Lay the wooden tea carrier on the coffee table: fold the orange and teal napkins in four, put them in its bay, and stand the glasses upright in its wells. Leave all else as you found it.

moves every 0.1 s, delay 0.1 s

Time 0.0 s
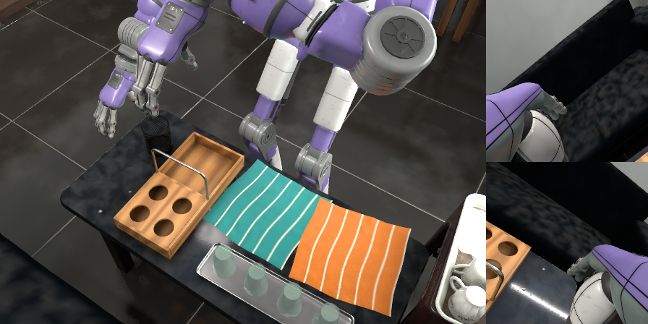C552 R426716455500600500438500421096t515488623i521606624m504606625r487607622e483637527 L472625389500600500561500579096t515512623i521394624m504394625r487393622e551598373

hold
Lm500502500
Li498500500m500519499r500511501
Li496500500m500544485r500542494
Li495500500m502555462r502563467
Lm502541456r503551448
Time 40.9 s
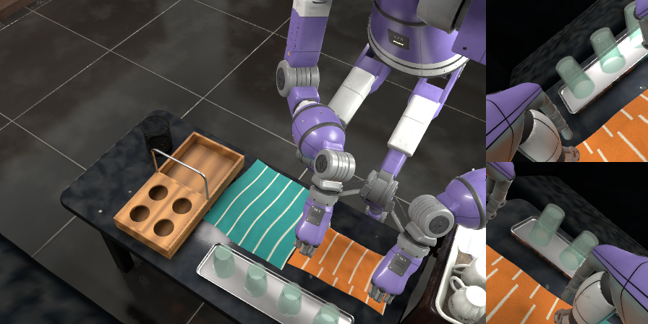C552 R543748379500600501454501411005t515532625i516561626m506544574r490540566e537698475 L578748353500600499562500579005t515467624i516439625m506456575r490460566e663678393

R500516500 L501516500
R500519500499500500500 L501519500501499500500
R500516501 L500516500
R500513501 L500513500500500500500
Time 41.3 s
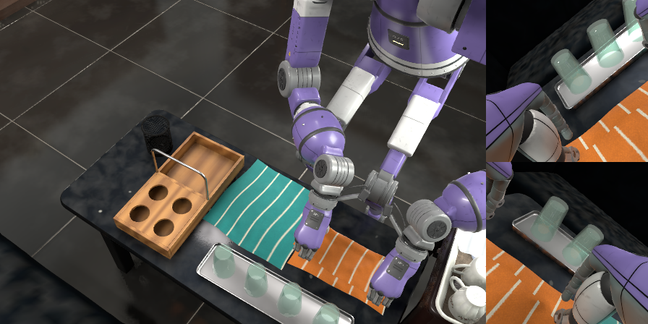C552 R543753379500600500453500412005t515532625i516561626m506544574r490540566e538699475 L578753353500600500561500579005t515467624i516439625m506456575r490460566e661680395

R500511500 L500511500
R500508500 L500508501
R500505500 L500505500
R500503500 L501504500
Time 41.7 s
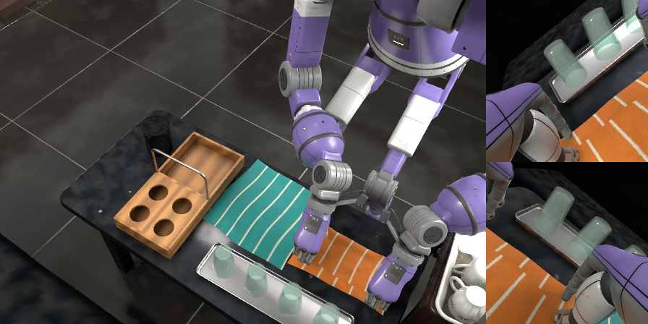C552 R543758380500600500453500412005t515532625i516561626m506544574r490540566e539699475 L578758353500600500562500579005t515467624i516439625m506456575r490460566e660682396

R499504500 L501504500
hold
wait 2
R500503501t500497500i499503500 Lt500505500i499495500
R500503502t500491500i499509500 L502503501t500512500i499487500
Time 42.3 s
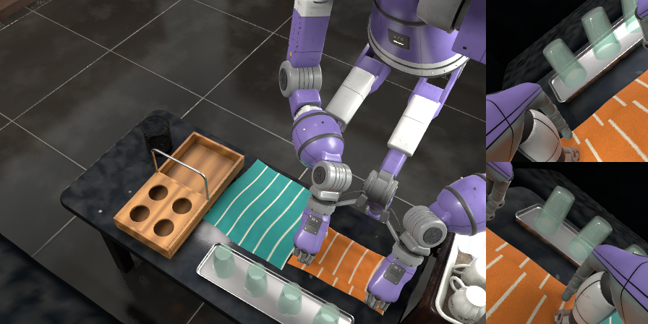C552 R543758379500600500453500412006t515532625i516561626m506544574r490540566e539698474 L578758353500600500562500579005t515467624i516439625m506456575r490460566e659682396

R501503503t500483499i499514499 L503503503t500520500i499479500
R502503504t501474499i500521500 L503503503t501528499i500473499
R502503504t501469498i500525499 L503503503t501532498i500469498
R501503504t501471497i501523499 L503503503t501529497i500485499
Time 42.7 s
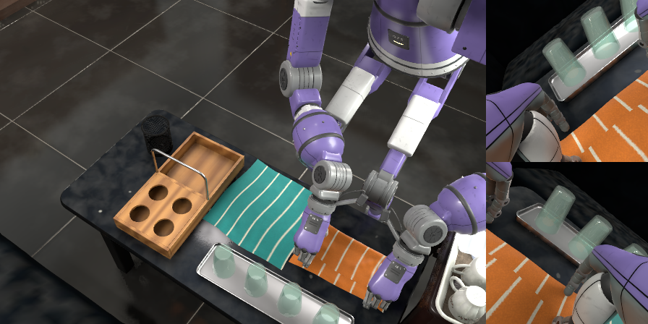C552 R544759380500600500453500412024t515520624i515573625m506544574r490540566e539699475 L579758354500600500562500579030t515483624i515420625m506456575r490460566e660682397

R501503504t500479497i500520498 L503503503t500520497i500499501
R501502504t500493499i500512498 L503502503i500507502
R501502503t499507503i499496501 L503502503t499496502
R501502503t500517504i500483502m500500498r500500498 L503503503t499487503i500508501
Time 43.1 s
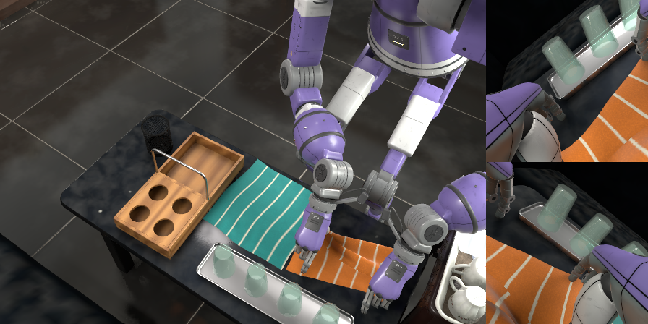C552 R545759382500600500453500412065t516491621i516598623m506544574r490540566e540699477 L579759355500600500561500579066t516512621i515405624m506456575r490460566e661682397

R501502503t500523503i501476501m500500497r500500497 L503503504t499485503i500508501
R501504504t500523502i501479500m500500497 L503503504t500487502i500509501
R501505504t501518500i501487499m500500497r500500497 L503504503t501489501i501507501
R500505504m500500497r500500497 L503504503t501490501
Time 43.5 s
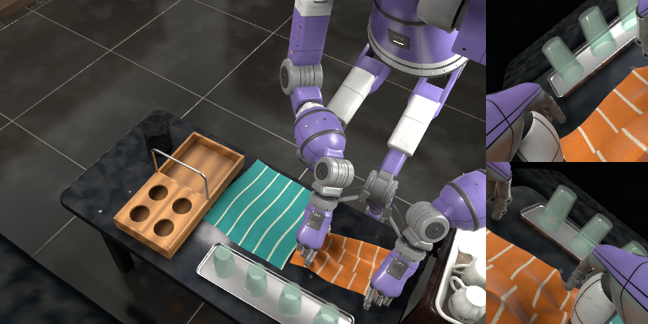C552 R545758383500600500453500412040t515505625i516576625m506544571r490540563e540699477 L580759356500600500561500579053t514501624i514410625m506456575r490460566e662682398

R500504504t501510499i500499500m500500497 L503504503t501491501
R500503503m500500497r500500497 L503504503t502492500
R500503503m500500497r500501498 L503504503
R501503503i499500500m500500499 L503503503
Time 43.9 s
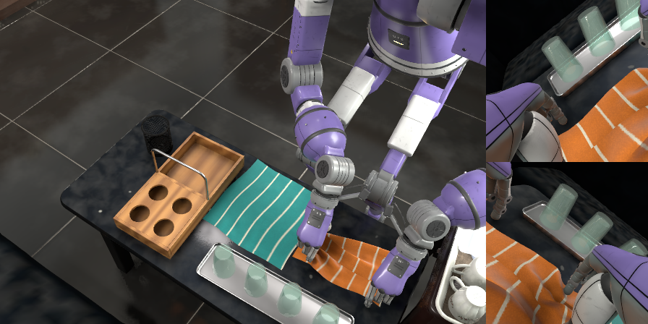C552 R546759384501600500453501412028t515514624i516571625m506544568r490540560e540699479 L581758357500600500562500579046t514495624i515412626m506456575r490460566e662681399

R501503504m500500501r500501501 L503503504t501496501
R501503504t500501500m500500503r500500503 L503503504t501498501i500503500
R501503503m500500504 L503503503t501500501i500502500
R501503502r500499503 L502503502t501503500
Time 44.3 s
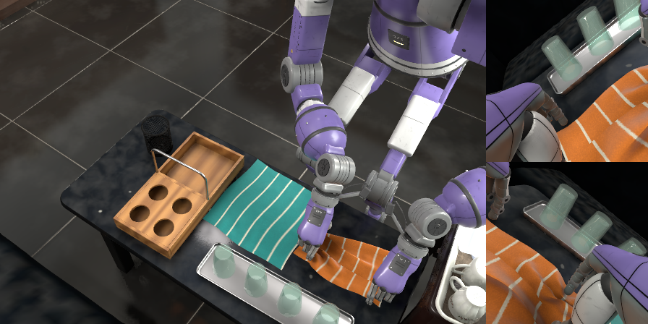C552 R546759385500600500453500412024t516518624i515571625m506544568r490541560e540699480 L582758358500600500562500579039t515489624i515414626m506456575r490460566e663681399

Ri500500501m500500502 Lt501505500i500497499
Rm500500502r500500502 Lt501507500
Lt501507500i500496500
Rt500499501i500499500 Lt501506500i500498500
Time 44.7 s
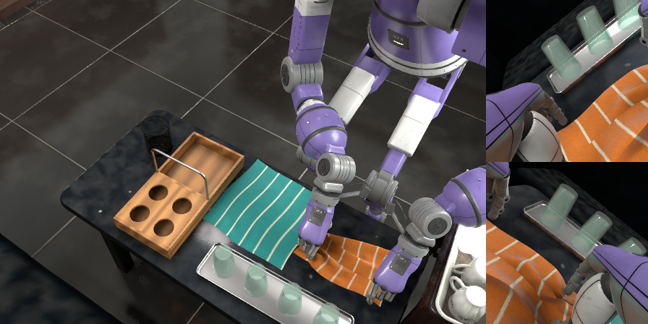C552 R547758385500600500453500412024t515519623i515571625m506544571r490540563e541699480 L582758359500600500562500579042t515491625i515413625m506456575r490460566e664681399

Rm500500501r500500501 Lt501505500
Lt501504500
Rt500499500
R500503501i500499500m500500501 Lt500502500i500502500
R500494501 L501494501t500495500i500508500
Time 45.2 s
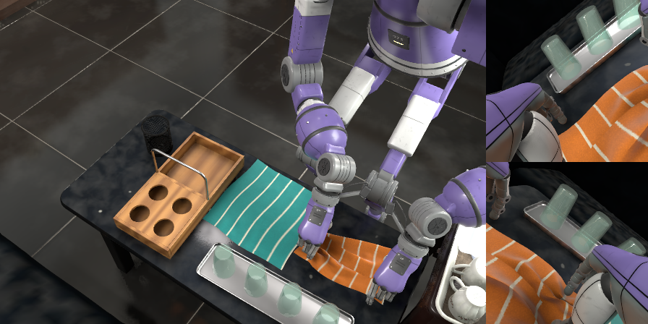C552 R547758385500600500453500412023t515519624i515571625m506543572r490541565e541699480 L582758359500600500562500579048t515496625i515411625m506456575r490460566e664681399

R500481501i500502500m500500501r500500501 L501481501t500489500i500513500
R500474500t500500501i500504500m500500501 L500474499i500506500
R500478500 L500478500t500491500i500505500
R500487500 L500487500t500499500i500504500m500500499r500500499
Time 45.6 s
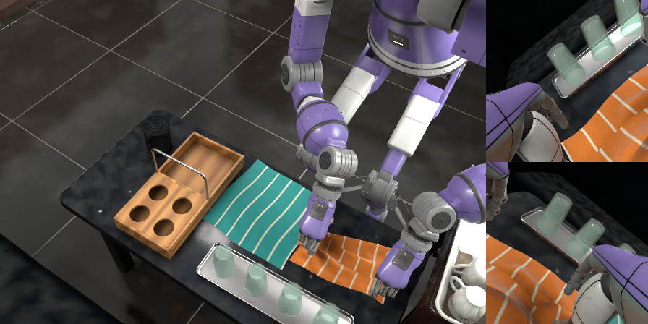C552 R547752386500600500453500412025t515518624i515573625m506543573r490541565e541700481 L583752359500600500561500579034t515488625i515421625m506456575r490460566e666678398

Lt500503500i500501500
R500499500 Lt500498500i500501500
Lt500495500i500504500
Lt500499500i500499500r500500501
